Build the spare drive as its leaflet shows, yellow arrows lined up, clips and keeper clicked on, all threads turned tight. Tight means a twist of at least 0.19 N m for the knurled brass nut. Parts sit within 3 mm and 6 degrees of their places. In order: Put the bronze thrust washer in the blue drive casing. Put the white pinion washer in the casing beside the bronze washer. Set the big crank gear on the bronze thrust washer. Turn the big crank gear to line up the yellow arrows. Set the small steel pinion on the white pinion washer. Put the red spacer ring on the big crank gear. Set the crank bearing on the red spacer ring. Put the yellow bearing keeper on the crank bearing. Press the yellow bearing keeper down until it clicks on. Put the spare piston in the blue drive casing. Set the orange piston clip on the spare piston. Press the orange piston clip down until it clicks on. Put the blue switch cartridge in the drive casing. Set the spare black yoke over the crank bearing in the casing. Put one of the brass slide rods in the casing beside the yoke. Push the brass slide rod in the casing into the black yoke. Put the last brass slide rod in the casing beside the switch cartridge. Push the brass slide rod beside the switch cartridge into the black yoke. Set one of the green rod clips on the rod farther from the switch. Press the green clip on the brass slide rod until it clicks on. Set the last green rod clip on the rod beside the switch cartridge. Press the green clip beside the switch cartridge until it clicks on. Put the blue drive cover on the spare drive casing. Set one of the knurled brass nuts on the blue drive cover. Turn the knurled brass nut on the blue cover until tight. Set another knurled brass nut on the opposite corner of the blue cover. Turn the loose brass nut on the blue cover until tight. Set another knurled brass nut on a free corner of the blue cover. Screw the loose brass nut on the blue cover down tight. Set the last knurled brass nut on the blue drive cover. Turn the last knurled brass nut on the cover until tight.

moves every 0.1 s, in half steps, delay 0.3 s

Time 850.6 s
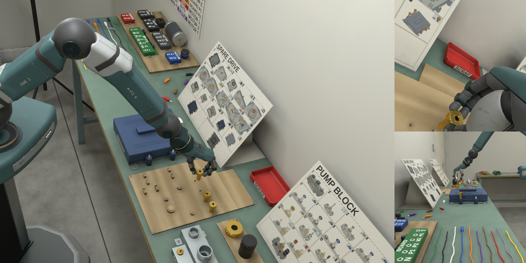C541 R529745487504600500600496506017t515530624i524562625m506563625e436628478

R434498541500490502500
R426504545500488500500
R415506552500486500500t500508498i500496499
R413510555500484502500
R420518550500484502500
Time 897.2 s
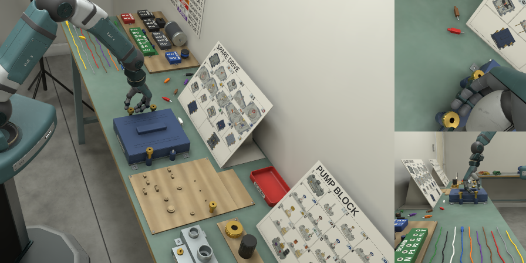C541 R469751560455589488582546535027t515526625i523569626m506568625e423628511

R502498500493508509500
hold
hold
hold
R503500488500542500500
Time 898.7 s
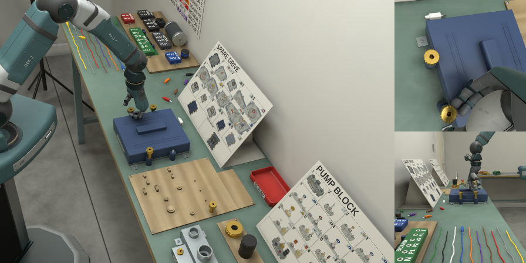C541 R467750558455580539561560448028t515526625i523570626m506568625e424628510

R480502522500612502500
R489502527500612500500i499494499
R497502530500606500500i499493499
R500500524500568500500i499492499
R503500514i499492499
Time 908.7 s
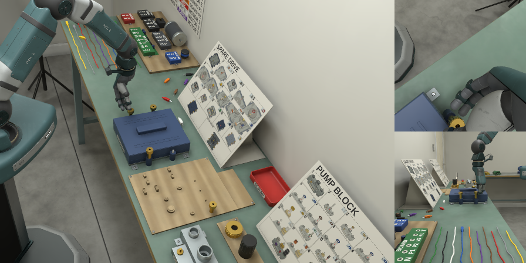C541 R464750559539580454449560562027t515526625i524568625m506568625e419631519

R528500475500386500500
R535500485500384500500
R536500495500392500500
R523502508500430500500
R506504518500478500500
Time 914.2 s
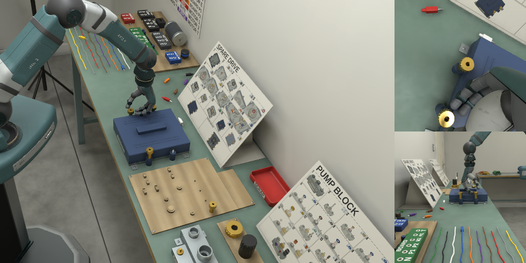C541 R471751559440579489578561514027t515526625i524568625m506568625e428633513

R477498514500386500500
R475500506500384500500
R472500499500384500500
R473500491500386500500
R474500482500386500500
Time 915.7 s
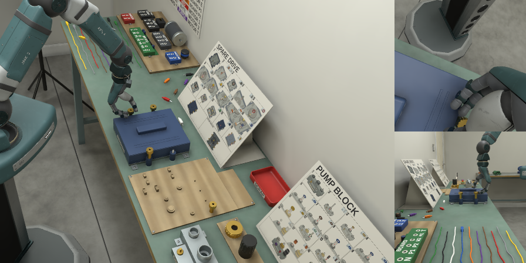C541 R469751553560580510421560488027t515526625i524568625m506568625e418626513

R487504515500540500500
R477502510500588500500
R471502517500612500500
R476500526500618498500
R489500535502618498500
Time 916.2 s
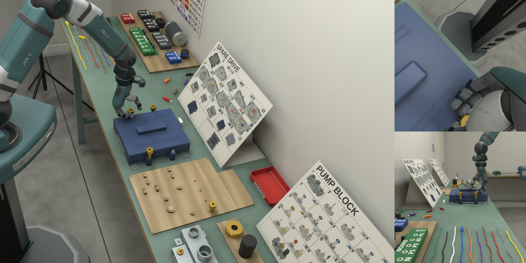C541 R471751555556580521425560472026t515526625i524568625m508568625e420627513

R503502536502618498500
R515504527502618498500m497497500
R515502515500620500500m498496500
R517500504500620500500m499495500
R516502500500620498500m500494499
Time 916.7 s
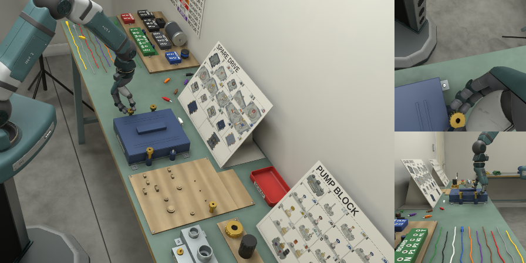C541 R467751559543580458442560555029t515526625i524568625m506572626e420632519

R514502495500620498500
R509500493500620500500m500494498
R507500491500620500500m500494498
R505502489500618500500i499497500m500493498
R503502490500618500500
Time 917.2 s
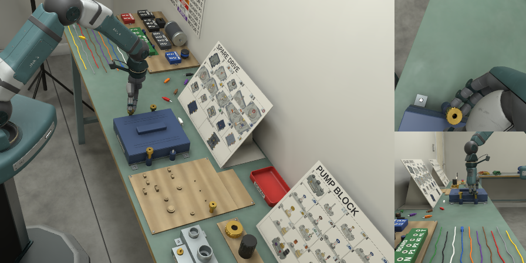C541 R468751560484580442520561577029t515526625i525570626m506571626e426635519

R499500490500618500500i499496499m500493498
R497500490500618500500
R497500490500618500500m501493498
R495500490500620500500
R491500491500620500500i499497500m501492498
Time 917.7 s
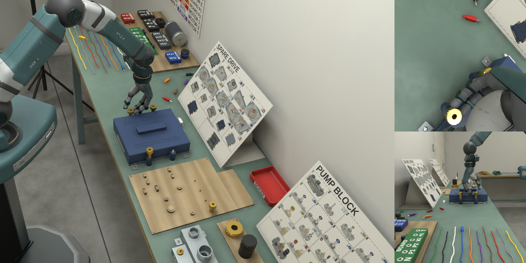C541 R468751560444580478575560529028t515526625i524569626m506570626e427634515

R491500493500618502500m500492498
R489500495498618502500i498497500m500492497
R490500499498618502500m500491497
R488500501500618500500i499497499
R488500503500618500500m500490497
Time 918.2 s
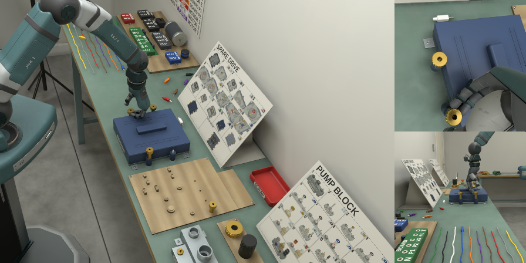C541 R468751560454580538562560450028t515526625i524568626m507570626e425630511

R488500505500620500500
R491500509500618500500
R491500511500610500500m499489497
R495500511500572500500
Rm498488497
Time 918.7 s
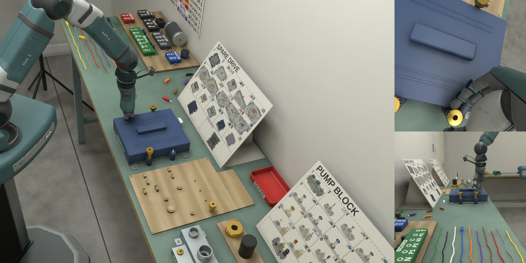C541 R469751559516580558479560423028t515526625i524568625m507571625e420626512

hold
R503498510502502498500
Rm500489496
Ri499499500m500488496
R501498508
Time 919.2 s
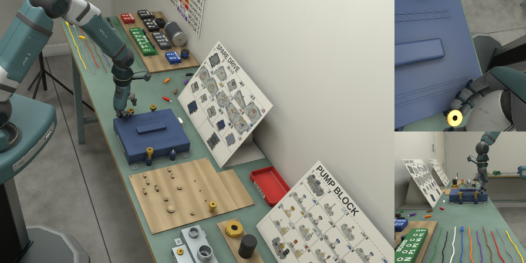C541 R468751559533580550456560433027t515526625i524567625m506569626e419627513

R494494497
R489490485
R489490485500504500500
R493488489500496500500
R505496493500456500500i501501500m500498499
R518502494500412500500m500508502
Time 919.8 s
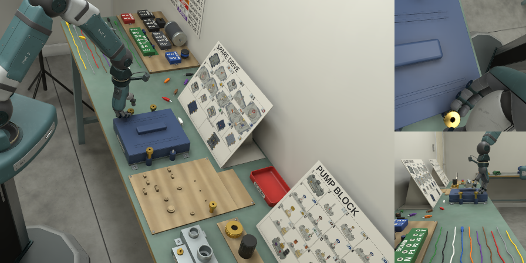C541 R467751558533580550456560433024t515526625i523567625m506564625e418626512

R522502494500390500500m500510503
R522500498500384500500
R520500504500384500500
R519500510500384500500
R515498513500384500500
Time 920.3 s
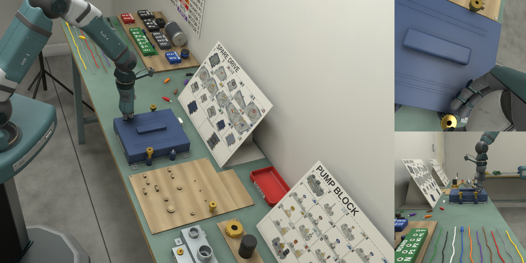C541 R468750557498580560502560420026t515526625i524568625m506566624e419625509

R513498515500384500500
R510500517500384500500
R508500519500386500500
R502500522500384500500
R498500522502384500500
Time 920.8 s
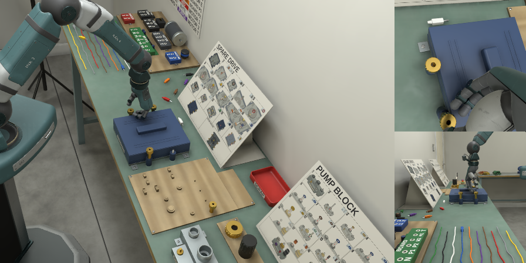C541 R471750559444580522574560470026t515526625i524568625m506568625e427631511

R492500521502384500500
R490500517500386500500
R485498515500386500500
R483500512500384500500
R479500508500384500500
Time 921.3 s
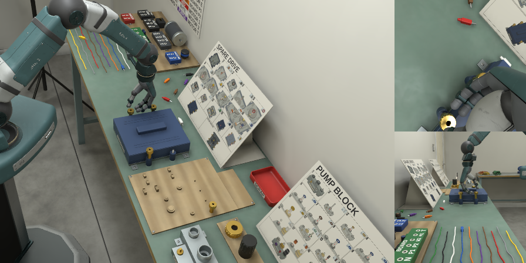C541 R471750562449580468568560542026t515526625i524568625m506568625e428635516

R478500504500384500500
R480500500500386500500
R479500494500384500500
R481498490500386500500
R483498488500386500500
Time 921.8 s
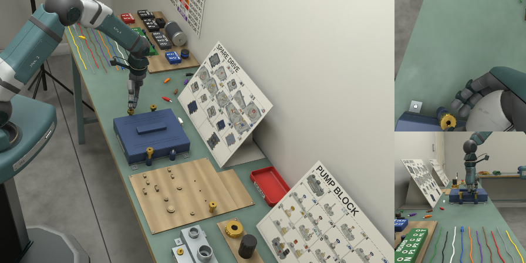C541 R468750563502580440498560580026t515526625i524568625m506568625e425636521

R487500485500384500500
R488500483500392500500
R493500489500432500500
R498500496500474500500
hold
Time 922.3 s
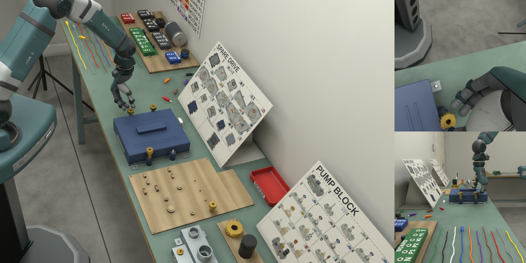C541 R465750561555580476427560532026t515526625i524568625m506568625e418630518

hold
R502504498
R504510498
R506514497
R506516497
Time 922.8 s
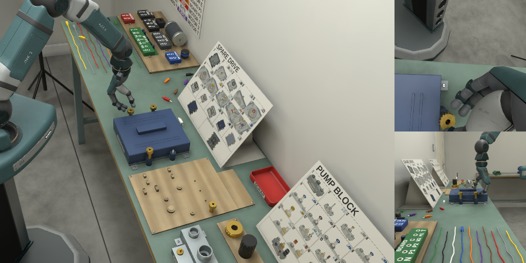C541 R465750561558580483424560524026t515526625i524568625m506568625e417629518

R504516498500502500500
R506514497
R508510497500502500500
R510506497500502500500
hold
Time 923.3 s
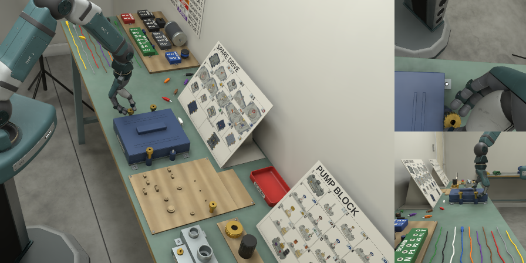C541 R467754560558580482424560524027t515526625i524568625m506568625e419631519

hold
hold
Rt501507499i500495500m500495500
Ri500490500m500490500
Rt500506500i500496500m500494500
Rt500501500i500500499m501500500
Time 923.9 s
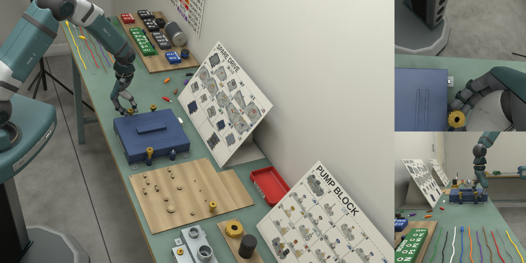C541 R468755560557580481424560525024t515527625i524567625m506567625e420632520

Rt501515496i499495498m500495497
Rt503528489i498488496m499489494
R500500500500502500500t503528489i498487496m499487494
R500500500500514500500t502524491i498489497m500489496
R500500502500528500500t502527489i497487495m500489495
R500500504500536500500t503530487i497485495m500487495
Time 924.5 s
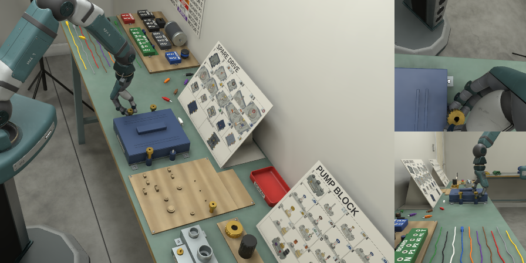C541 R468755560557580481424560525018t515530624i524563625m506563625e420632520

R500500504500538500500t505533485i497484494m500486494
R502500504500538500500
R502500504500538500500
R500500504500538500500
R500500504502538498500
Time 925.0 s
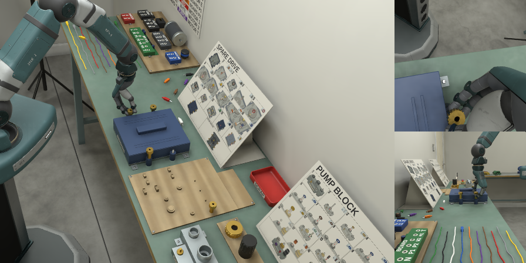C541 R468755560551580468432560542016t513531624i525562625m505563624e421633521

R500500504502538498500
R502500504500538500500t510532485
R502500504500538500500
R502500504500538498500t512531485i495484493
R503500506502540498500
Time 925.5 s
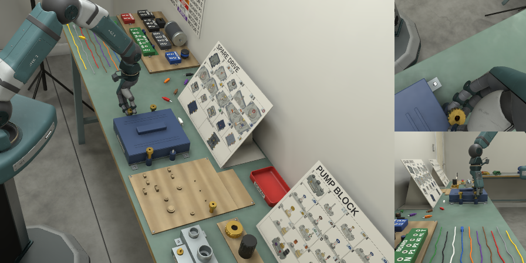C541 R468755560536580452452560564013t510533623i526561625m505562624e423636521

R503500506502540498500
R505498506500540498500t515530486
R505498506500536500500
R503498506502524498500
Rt517530486i495484493
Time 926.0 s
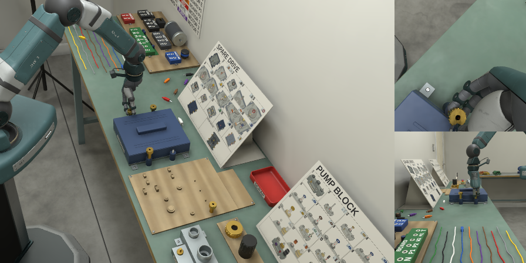C541 R468755559519580443474560575011t508534622i526561625m505561624e425637521

hold
hold
Rt510516495i497492497m500493498
Rt499500500i499500500m500499500
Rt500498500i500502500m500502500
R501498506t501496500i500504500m500505500
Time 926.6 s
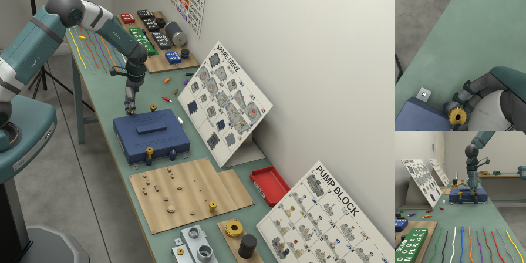C541 R468755559509580440487561578011t508535622i526560625m505561624e426637521

Rt504494500i500506500m500507500
Rt507494501i499506500m500506501
Rt508495501i498503500m501502501
Rt505498501
Rt501500501
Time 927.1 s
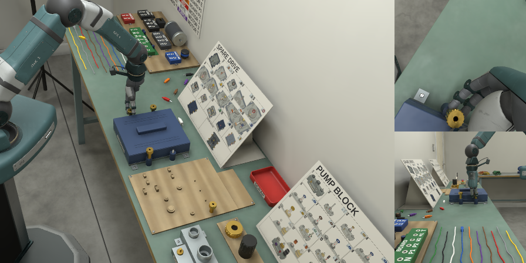C541 R469755560509580441487560579021t508529623i526565625m505566624e425637521

hold
Rt500501500
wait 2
R496492504500498500500
R495482509
R499466506500500500500
R508454497500504500500
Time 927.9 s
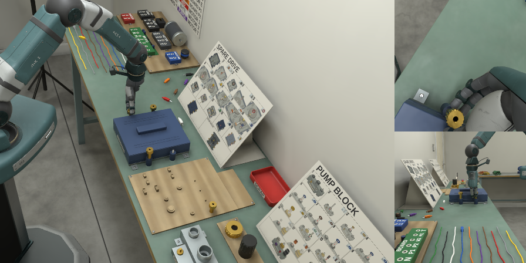C541 R468755561510580441487560579027t515526624i524568625m506568625e425637521

R530458479504516496500
R550472461507528493500t500497500i500503500m500503500
R564484452509536491500
R565492449509536491500
R563496450509536491500
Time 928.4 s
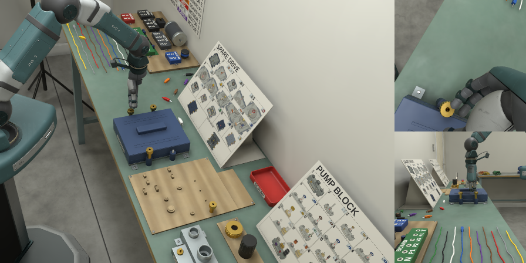C541 R472746559507581442494559581027t515525624i524568625m506568625e423633518

R563498450509536491500
R567500449509536491500
R567500447509534491500
R565500445509534489500
R563500442509534489500
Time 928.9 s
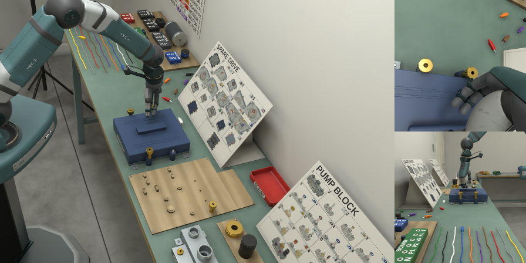C541 R488745546495585448526551582033t515523624i524571625m506571625e429631509

R562502438509536489500
R560502438509534489500
R558500436509534489500
R556500432511534489500
R555502428511534489500
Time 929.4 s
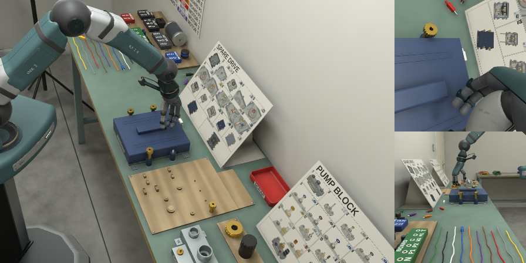C541 R504745532488590459555541573033t515523624i524571625m506571625e434632501

R553502427509534489500
R551502423509534489500
R549500421511534489500
R546500417511534487500
R546500415511534487500
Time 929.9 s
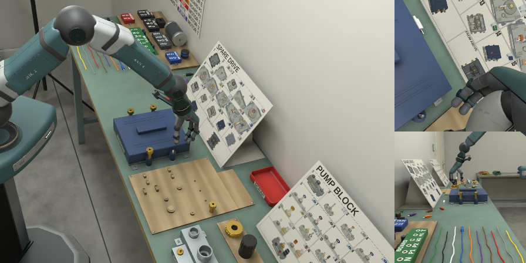C541 R519746515485595471578529555033t515523624i524571625m506571625e439633492

R544502413511534487500
R541502410511534487500
R539502408509534487500
R541504406509534487500
R541506406511532485500
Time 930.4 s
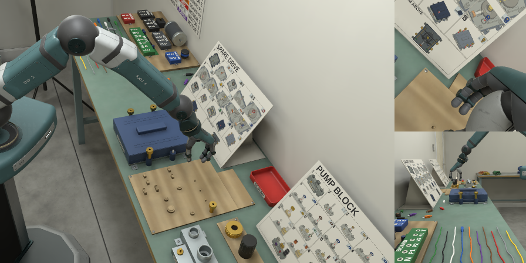C541 R530746495489598485594515530033t515523624i524571625m506571625e442634483

R539510406511532485500
R535518410509530487500
R532526420509526487500
R521530448505516491500
R510526475502508496500
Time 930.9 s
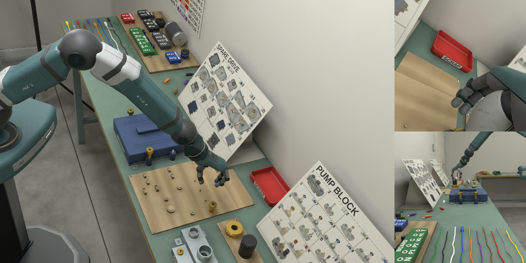C541 R541748471498600497600502501033t515523624i524571625m506571625e446637473

R503516490500502498500
hold
hold
hold
R496506500
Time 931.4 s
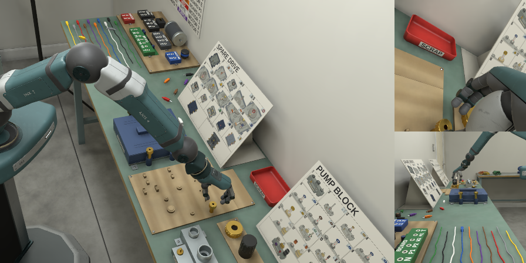C541 R545754462502600500599498490033t515523624i524571625m506571625e450643468

R494514499
R496524498
R500528498
R500526500
R498520500
R500510500
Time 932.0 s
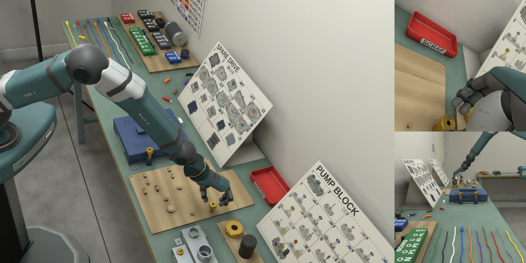C541 R544757462502600500600498490033t515523624i524571625m506571625e451644467

hold
hold
Rt500505500i500495500m500496500
Ri500491500
Rt500505500i500496500m500496500
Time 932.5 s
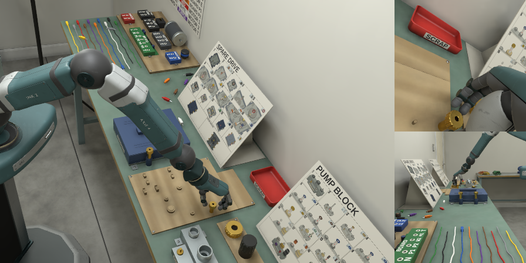C541 R545761462502600500599497490033t515523624i524571625m506571625e452647467

Rt500504500i499496500m500496500
Rt500503500m500496500
Rt500501500i500500501m500499500
Rt500503500i500500499
Rt501506498i500498499m500499499
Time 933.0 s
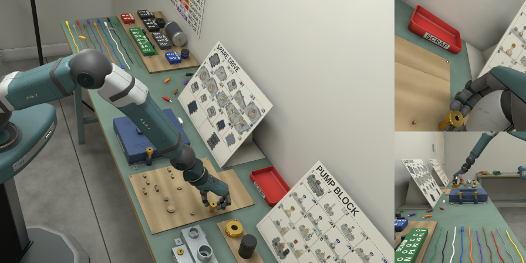C541 R545761462503600500599497490021t515529624i524564625m506565625e452647467

Rm500498499
Rt501506499i499496500m500496499
hold
Rt500506499i499496499
Rt500508498i500496499m500496499
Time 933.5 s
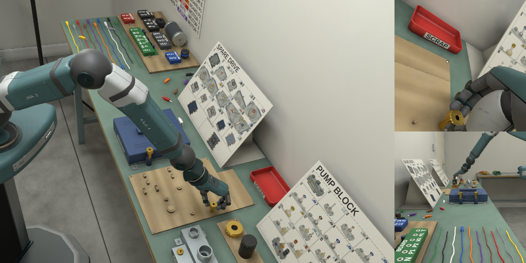C541 R545761462502600500600497490019t515531624i524564625m507565625e452647467

R500498500i500496499
R500488500
R498474500t500508498
R495448507i499495499m499495499
R490430517500498500500t500509498
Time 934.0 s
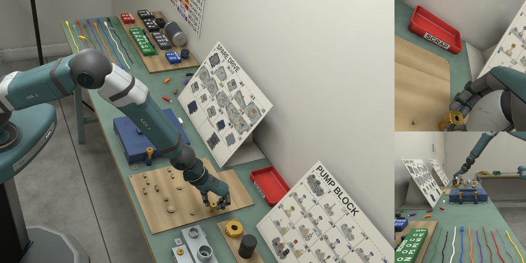C541 R545761462502600500600498490018t515530624i524563625m507564625e452647467

R476428541500494500500t501510497m500495498
R460440564500488500500
R450458581500486500500
R446474590500484502500
R445486594500482502500
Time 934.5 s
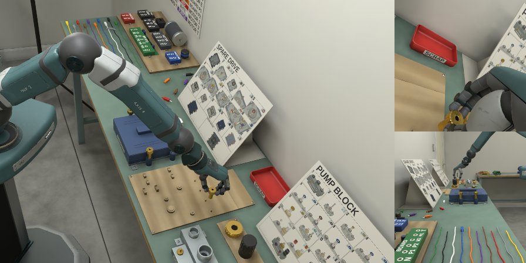C541 R540745470503600500600497495017t515531624i524563626m506563625e443635471

R445494596500482500500
R443498596500482500500
R443500596500480502500
R443504596500480502500
R447506596500480500500
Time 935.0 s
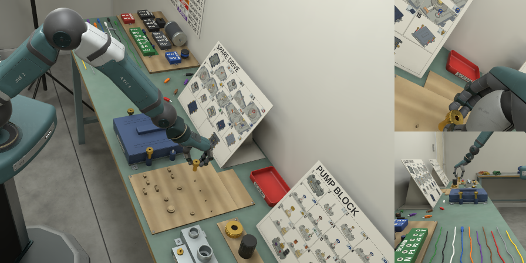C541 R527741491503600500600497509017t515531624i524563626m507563625e436627478

R448512589500480502500
R455516579500484502500
R469520553502490500500
R483522530502494500500
R493514513
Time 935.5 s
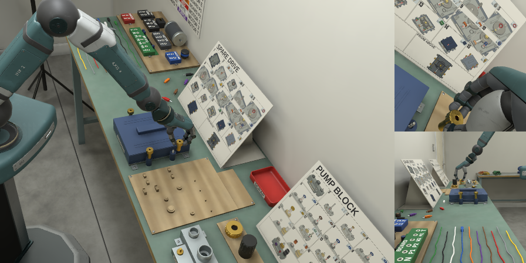C541 R512744515502600500596498528017t515531624i524563626m507563625e430624488

hold
hold
Rt499509497
R500500500
R500506500502502498500
R498510500506504495500
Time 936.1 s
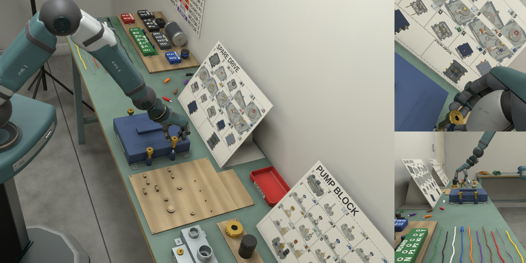C541 R510747519503600501595497530017t515531624i524563626m507563625e431625490

R498514498
R500516498
hold
R500504500t501510498
hold
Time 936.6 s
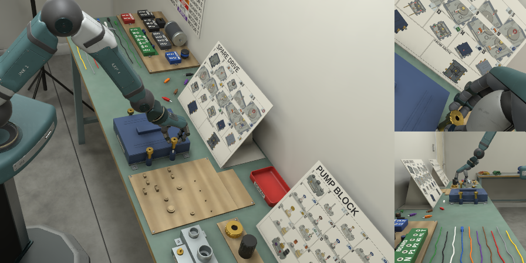C541 R510749519505600503596495528017t514530624i524562625m507564625e432626490

hold
R500502500500500498500
R500506500502500498500
R500508500
R500506500502502498500
